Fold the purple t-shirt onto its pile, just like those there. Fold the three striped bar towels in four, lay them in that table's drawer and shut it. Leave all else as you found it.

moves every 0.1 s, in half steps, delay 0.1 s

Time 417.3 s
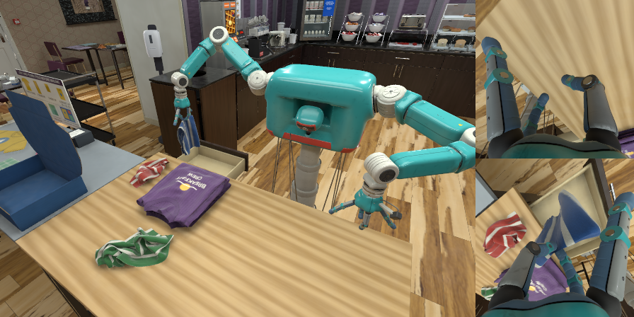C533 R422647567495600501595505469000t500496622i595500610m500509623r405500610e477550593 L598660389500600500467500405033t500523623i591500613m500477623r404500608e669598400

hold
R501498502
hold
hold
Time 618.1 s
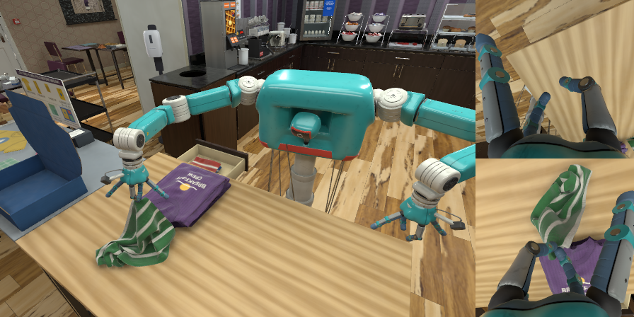C533 R414641403491599485494514599000t500496621i596500608m500509622r405500610e437595480 L623654372500600501488501401024t500519623i595500610m500481623r404500608e687590403

R520428493495492506500
R521430492495492506500
R523430488494492505500
R526430489494492505500
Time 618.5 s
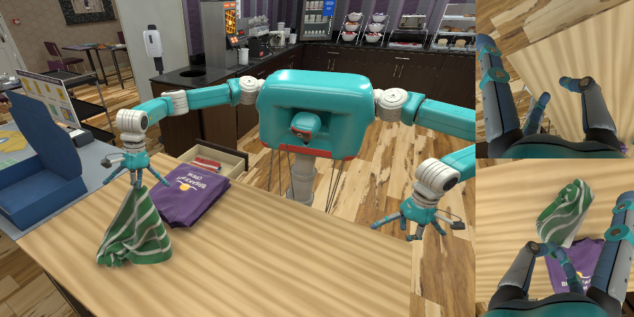C533 R418627400488597480487518598000t500496621i596500608m500509622r405500610e437589481 L623654372500600500488501401024t500519623i595500610m500481623r404500608e687590403

R528428487493490507500
R529430486493490507500
R531432485494492505500
R534434485494492505500
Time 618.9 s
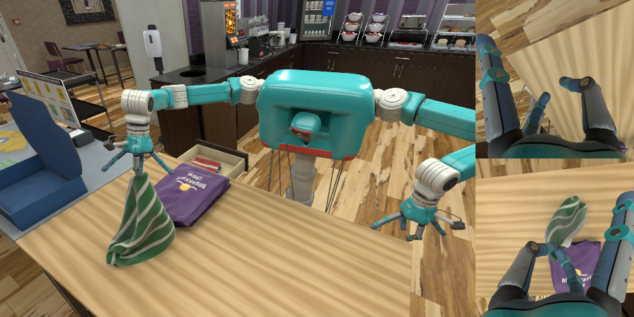C533 R425612397485596475480522595000t500496621i596500608m500509622r405500610e438583479 L623654372500600500488501401024t500519623i595500610m500481623r404500608e687590403

R534436485493492507500
R534438485493490507500
R536436484495488506500
R538436485495486506500
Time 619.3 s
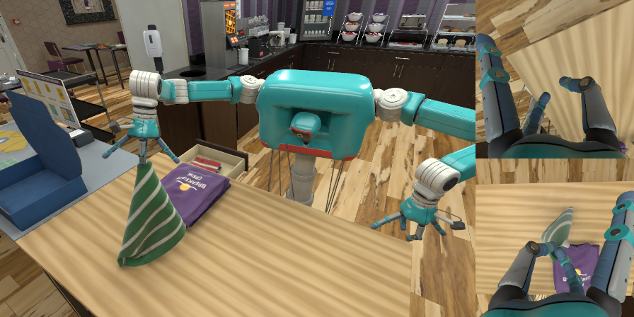C533 R432599393483593469472525592000t500496621i596500608m500509622r405500610e440577476 L623654372500600500488501401024t500519623i595500610m500481623r404500608e687590403

R542436487495486506500
R545436487495488506500
R548436488495488506500
R551440488497486507500
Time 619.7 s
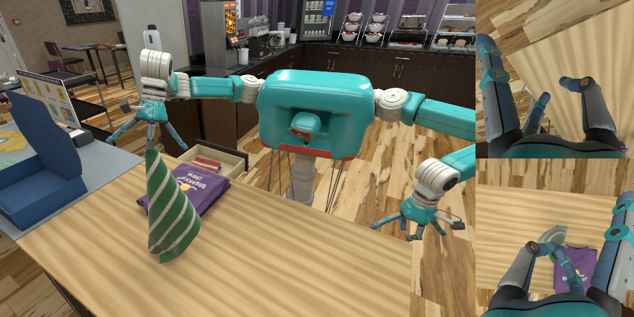C533 R441585390481591464462527588000t500496621i596500608m500509622r405500610e444571472 L623654372500600500488501401024t500519623i595500610m500481623r404500608e687590403

R551444488496486508500
R552450487495486506500
R554456486495486506500
R555464488496488505500
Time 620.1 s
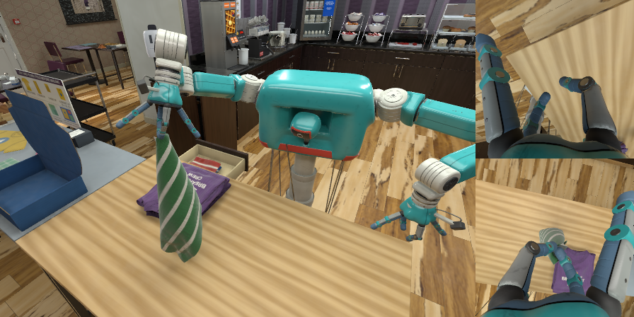C533 R453575386481589459451528583000t500496621i596500608m500509622r405500610e448565468 L623654372500600500488501401024t500519623i595500610m500481623r404500608e687590403

R558472485498486504500
R561474486500486503500
R564474486500486503500
R568476485502486503500e534476475
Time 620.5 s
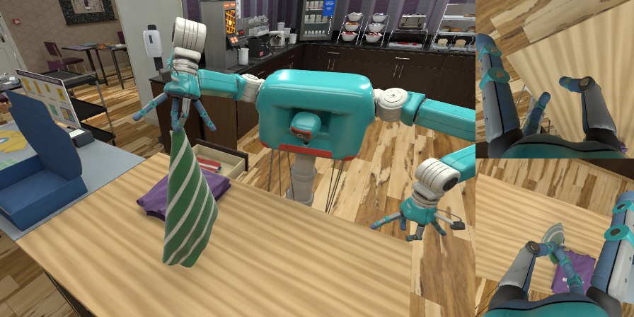C533 R466569382483588456442527577000t500496621i596500608m500509622r405500610e454562463 L623654372500600500488501401024t500519623i595500610m500481623r404500608e687590403

R570478484502486503500e535476477
R573480485500486503500
R573482485500486503500
R574484486501486502500
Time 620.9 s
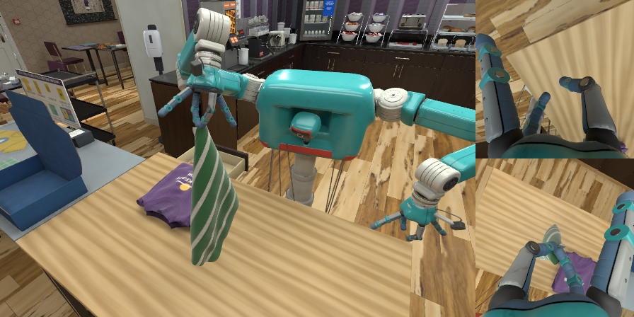C533 R481566379485588455434524571000t500496621i596500608m500509622r405500610e462557457 L623654372500600500488501401024t500519623i595500610m500481623r404500608e687590403

R574486486501486502500
R572492487500486503500
R572494490500486503500
R570496491503486500500
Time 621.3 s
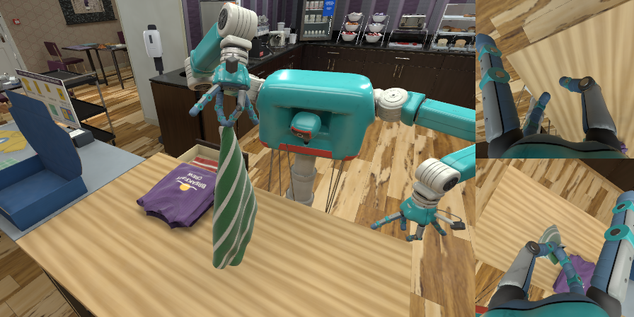C533 R497564375488588455426523563000t500496621i596500608m500509622r405500610e471555452 L623654372500600500488501401024t500519623i595500610m500481623r404500608e687590403

R570496491503486500500
R571498493503488500500
R573498495503488500500
R573498495503486500500
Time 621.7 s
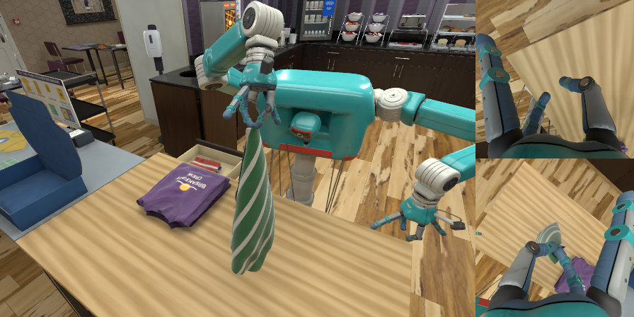C533 R513564373492589456420521556000t500496621i596500608m500509622r405500610e481553448 L623654372500600500488501401024t500519623i595500610m500481623r404500608e687590403

R573500495503486500500
R566500497503488500500
R560502498502490499500
R547500501502492499500
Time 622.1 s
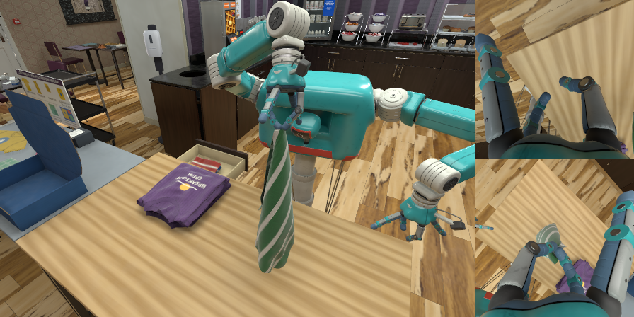C533 R527565372496590457415520549000t500496621i596500608m500509622r405500610e490552445 L623654372500600500488501401024t500519623i595500610m500481623r404500608e687590403

R533500501500494500500
R516498501500496500500
R506498501
hold
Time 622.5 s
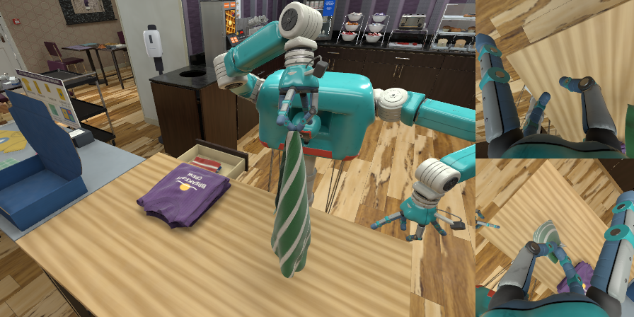C533 R532565372498591458414520547000t500496621i596500608m500509622r405500610e494552444 L623654372500600500488501401024t500519623i595500610m500481623r404500608e687590403

hold
hold
B495500494
B482500480
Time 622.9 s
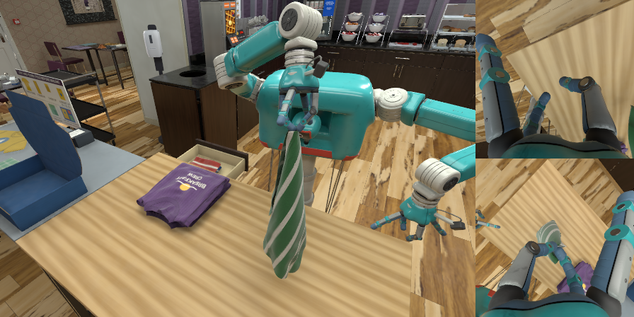C533 R531566372498591458414520547000t500496621i596500608m500509622r405500610e494552445 L623654372501600501487501401024t500519623i595500610m500481623r404500608e687590403

R501494509 B467501462
R503490518 L501492512 B458501451
L501494507 B457499449
B464497453
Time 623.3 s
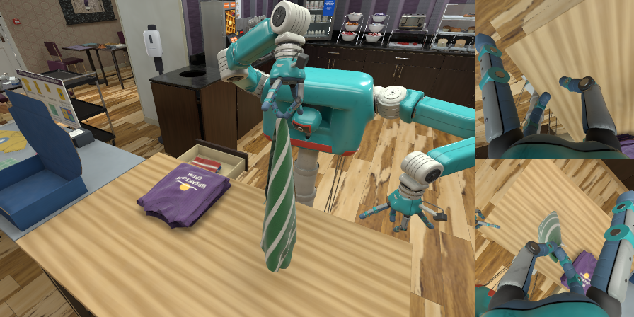C533 R527564394493590458419520555000t500496621i596500608m500509622r405500610e496552468 L618653384500600500477500403024t500519623i595500610m500481623r404500608e684590406

B478497462
hold
hold
R501500496 L501500499
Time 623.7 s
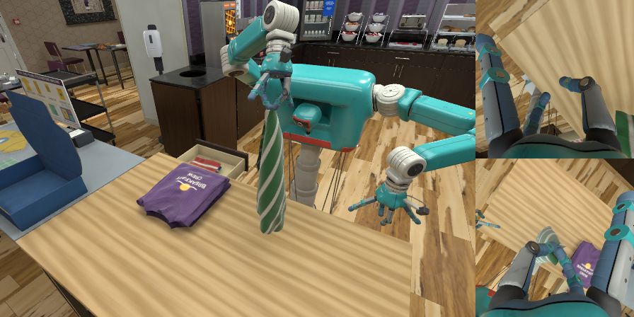C533 R521565401491591459423520561000t500496621i596500608m500509622r405500610e496552479 L611654385501600500471501404024t500519623i595500610m500481623r404500608e680590405

hold
R506492508
L501496501
hold
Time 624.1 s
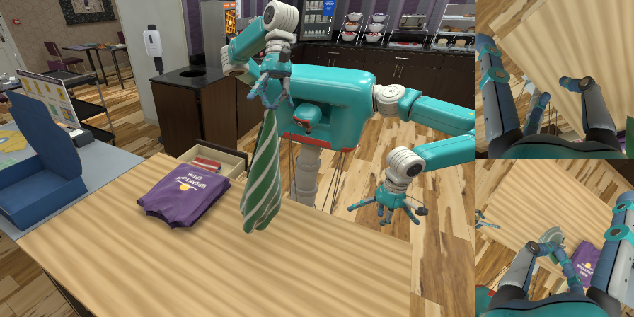C533 R521565402490591459423520561000t500496621i596500608m500509622r405500610e496552479 L611654386500600500471500404024t500519623i595500610m500481623r404500608e680590405

hold
hold
hold
B500500500 E504499
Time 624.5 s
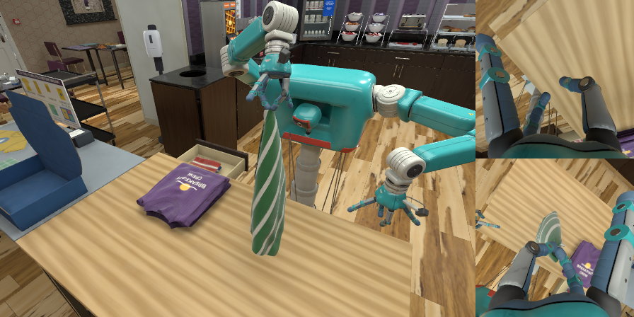C533 R521565402490591459423520561000t500496621i596500608m500509622r405500610e496552479 L611654386500600500471500404024t500519623i595500610m500481623r404500608e680590405

E520493
E543486
E560480
E555482
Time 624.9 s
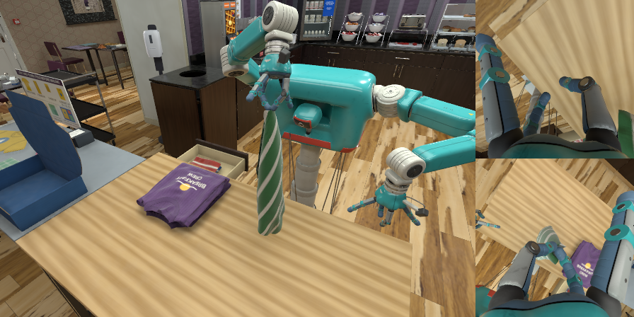C533 R521565402490591459423520561000t500496621i596500608m500509622r405500610e496552479 L611654386501600500471501404024t500519623i595500610m500481623r404500608e680590405

hold
hold
hold
hold
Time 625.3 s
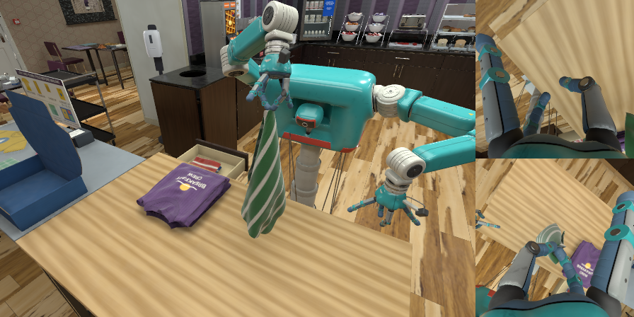C533 R521565402490591459423520561000t500496621i596500608m500509622r405500610e496552479 L611654386501600500471501404024t500519623i595500610m500481623r404500608e680590405

hold
hold
hold
hold
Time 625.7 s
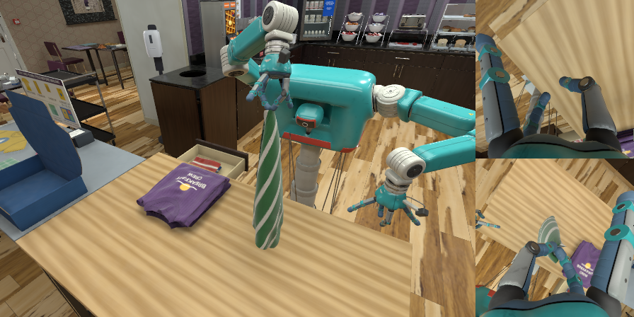C533 R521565402490591459423520561000t500496621i596500608m500509622r405500610e496552479 L611654386501600500471501404024t500519623i595500610m500481623r404500608e680590405

hold
hold
hold
hold
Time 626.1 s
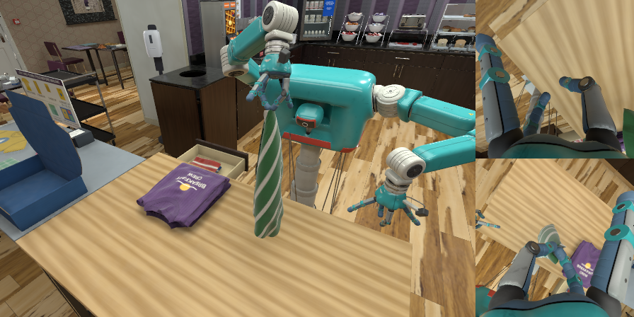C533 R521565402490591459423520561000t500496621i596500608m500509622r405500610e496552479 L611654386501600500471501404024t500519623i595500610m500481623r404500608e680590405

hold
hold
hold
hold
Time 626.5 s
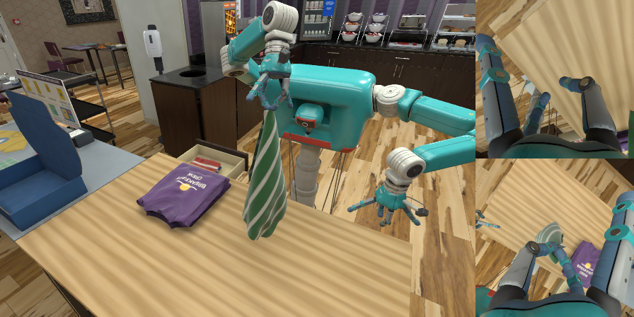C533 R521565402490591459423520561000t500496621i596500608m500509622r405500610e496552479 L611654386501600500471501404024t500519623i595500610m500481623r404500608e680590405

hold
hold
hold
hold
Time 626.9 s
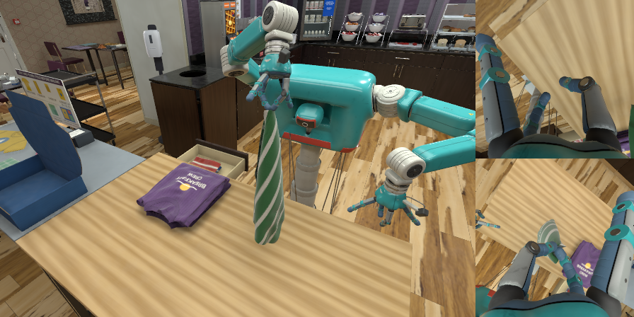C533 R521565402490591459423520561000t500496621i596500608m500509622r405500610e496552479 L611654386501600500471501404024t500519623i595500610m500481623r404500608e680590405

hold
hold
hold
hold
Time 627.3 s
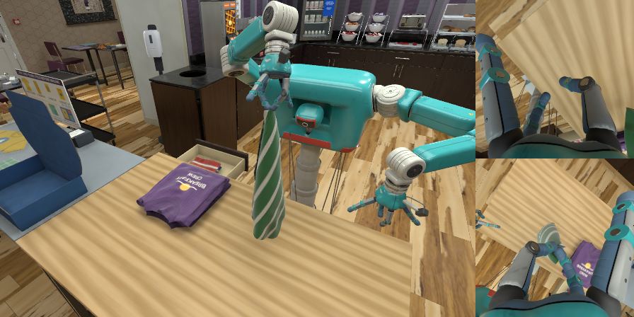C533 R521565402490591459423520561000t500496621i596500608m500509622r405500610e496552479 L611654386501600500471501404024t500519623i595500610m500481623r404500608e680590405

hold
hold
hold
hold
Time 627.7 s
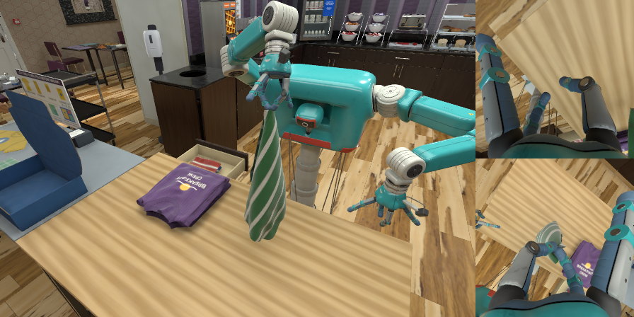C533 R521565402490591459423520561000t500496621i596500608m500509622r405500610e496552479 L611654386501600500471501404024t500519623i595500610m500481623r404500608e680590405

hold
hold
hold
hold
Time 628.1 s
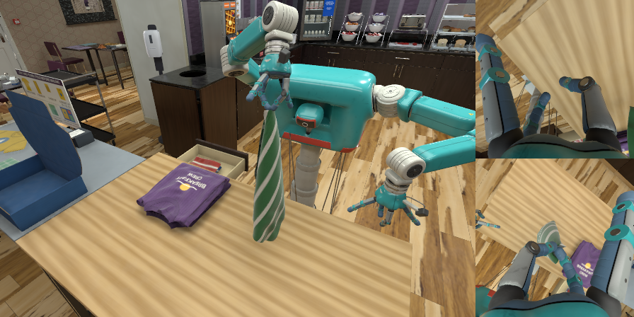C533 R521565402490591459423520561000t500496621i596500608m500509622r405500610e496552479 L611654386501600500471501404024t500519623i595500610m500481623r404500608e680590405

hold
hold
hold
hold
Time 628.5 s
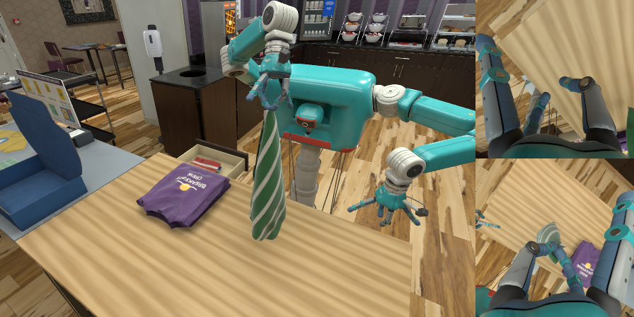C533 R521565402490591459423520561000t500496621i596500608m500509622r405500610e496552479 L611654386501600500471501404024t500519623i595500610m500481623r404500608e680590405

hold
hold
hold
hold
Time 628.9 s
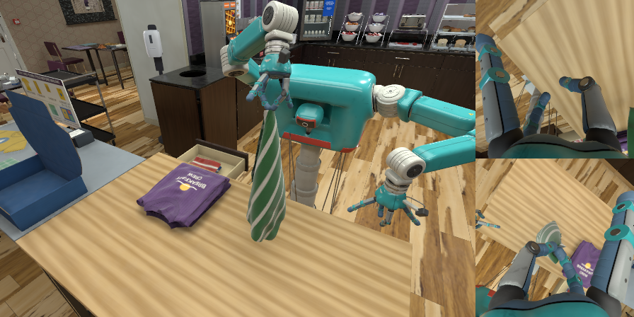C533 R521565402490591459423520561000t500496621i596500608m500509622r405500610e496552479 L611654386501600500471501404024t500519623i595500610m500481623r404500608e680590405

hold
hold
hold
hold
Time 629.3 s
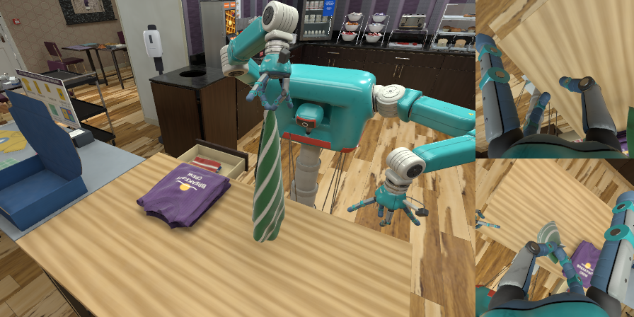C533 R521565402490591459423520561000t500496621i596500608m500509622r405500610e496552479 L611654386501600500471501404024t500519623i595500610m500481623r404500608e680590405

hold
hold
hold
hold
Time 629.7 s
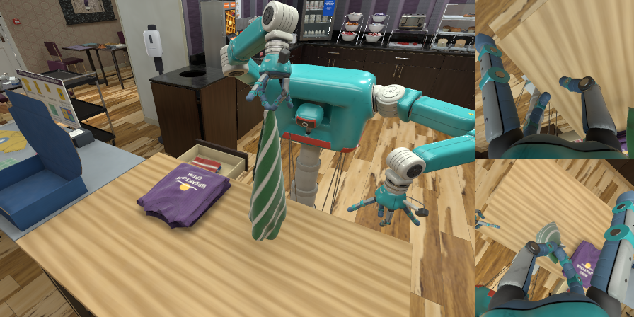C533 R521565402490591459423520561000t500496621i596500608m500509622r405500610e496552479 L611654386501600500471501404024t500519623i595500610m500481623r404500608e680590405

hold
hold
hold
hold
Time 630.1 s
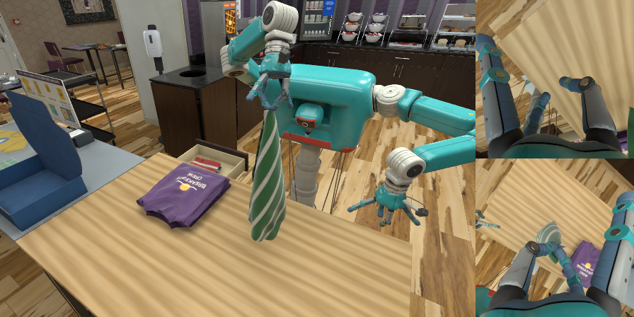C533 R521565402490591459423520561000t500496621i596500608m500509622r405500610e496552479 L611654386501600500471501404024t500519623i595500610m500481623r404500608e680590405

hold
hold
hold
hold
